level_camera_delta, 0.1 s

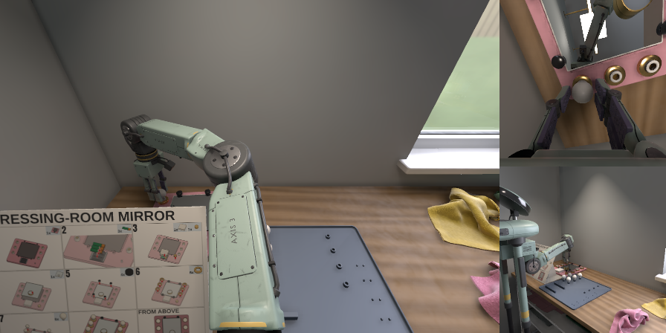R -325 485 547, 0 100 0, -22 0 -98, 42. Base. Camera 549, 0 56 83, 100 0 0

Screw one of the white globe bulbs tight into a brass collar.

R501500500500490500507 B500500500
